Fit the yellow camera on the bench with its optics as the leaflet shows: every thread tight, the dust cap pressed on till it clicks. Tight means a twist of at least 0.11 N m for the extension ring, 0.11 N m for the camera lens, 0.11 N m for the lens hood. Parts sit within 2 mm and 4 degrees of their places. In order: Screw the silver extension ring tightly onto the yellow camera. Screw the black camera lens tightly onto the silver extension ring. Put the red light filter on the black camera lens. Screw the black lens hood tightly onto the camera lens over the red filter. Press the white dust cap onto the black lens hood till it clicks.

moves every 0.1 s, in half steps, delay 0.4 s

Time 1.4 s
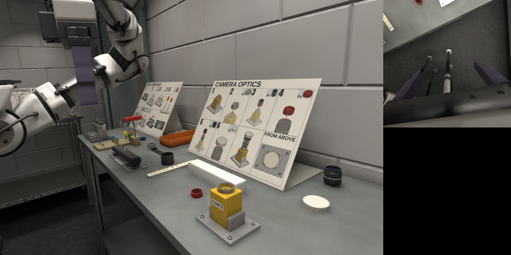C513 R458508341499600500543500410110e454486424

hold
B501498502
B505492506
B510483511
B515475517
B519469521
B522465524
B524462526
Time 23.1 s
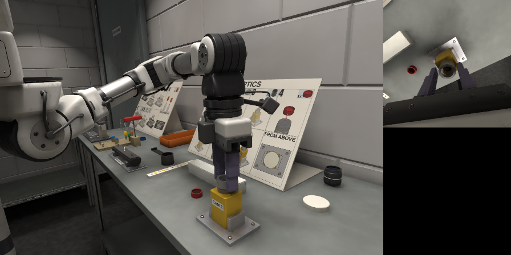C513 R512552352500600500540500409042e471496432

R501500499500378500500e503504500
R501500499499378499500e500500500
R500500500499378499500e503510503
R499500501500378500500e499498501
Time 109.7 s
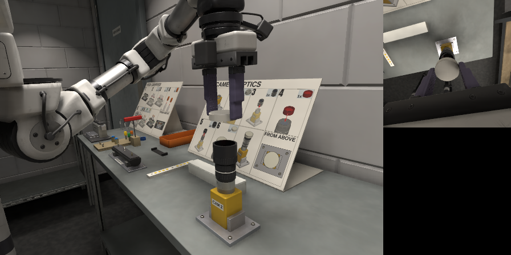C513 R512519351500600500558500418050e469484427

R500526500
hold
hold
R500500500
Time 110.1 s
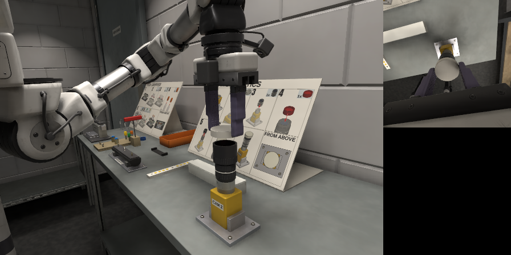C513 R512528352500600500558500418050e470487428

hold
R500502500
R501504501
R501506501
R499508501
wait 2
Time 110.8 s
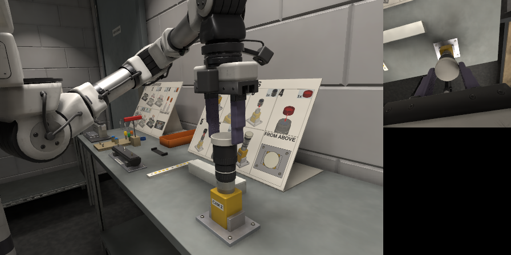C513 R512530351500600500558500418050e470489429

R500504500
hold
hold
R500502500
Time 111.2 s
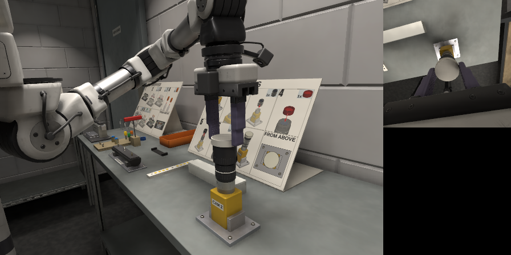C513 R512531352500600500558500418050e470489429

R499500499
hold
R497502500
hold
R500502500
hold
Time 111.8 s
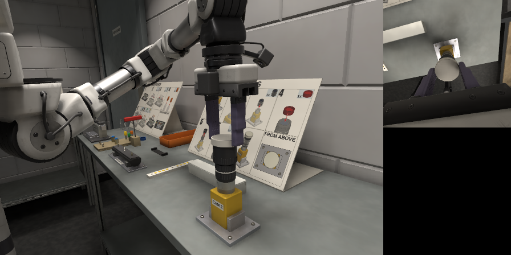C513 R512531352500600500558500418050e470489429

hold
hold
R500504500
R500508500
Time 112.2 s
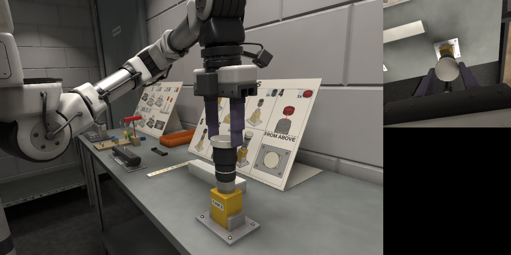C513 R512531352500600500558500418050e470489429

R500510500
R500508500
R500510500
R500512500
hold
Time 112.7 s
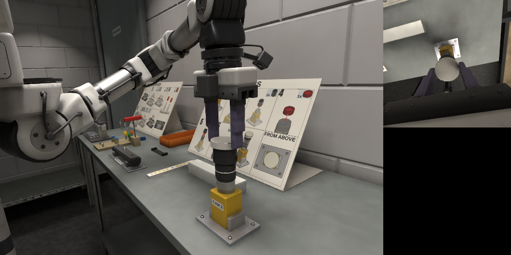C513 R512532352500600500558500418050e470489429

R500512500
hold
hold
R500508500
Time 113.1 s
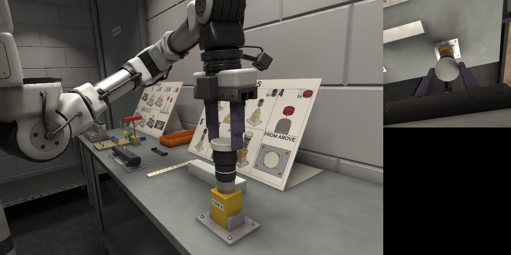C513 R512533352501600500558500418050e470490429

R500504500499500501517
hold
R500502500
hold
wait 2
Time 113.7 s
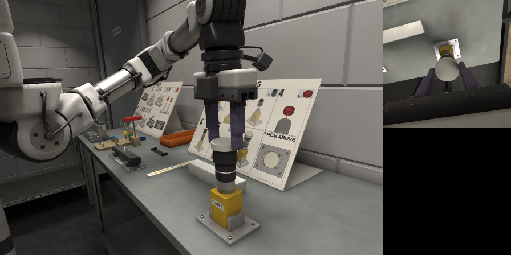C513 R512533352500600500557500418050e470490429

R500498500
R500480500501500499500
R500458500
R499436499
R499424499
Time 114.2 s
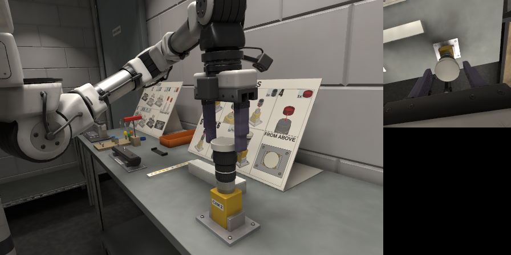C513 R512533352500600500558500418067e470490430

R497432500
R497452500
R500476500
hold
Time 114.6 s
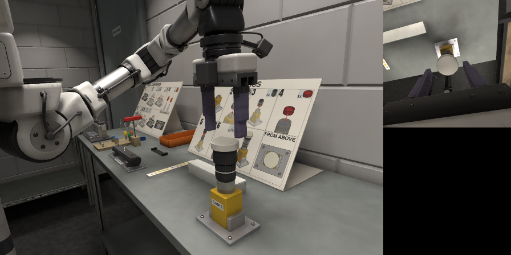C513 R512523352501600500558500418067e469484427

hold
hold
hold
hold
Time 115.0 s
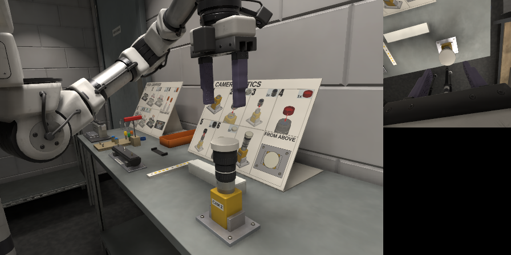C513 R512514352501600500558500418067e469482426

hold
hold
hold
hold
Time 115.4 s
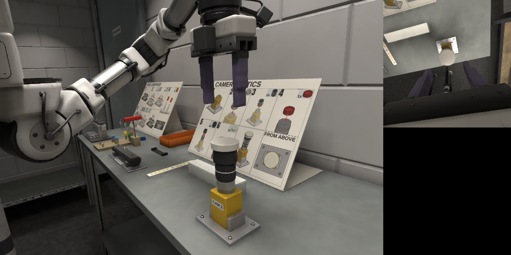C513 R512514352501600501558500418067e469482426

hold
hold
hold
hold
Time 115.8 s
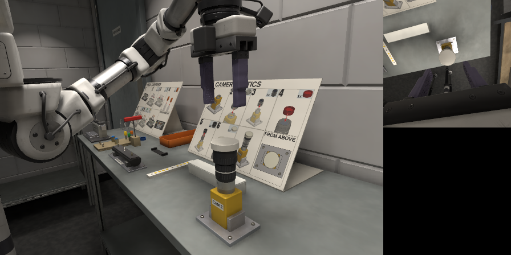C513 R512514352501600501558500418067e469482426

done
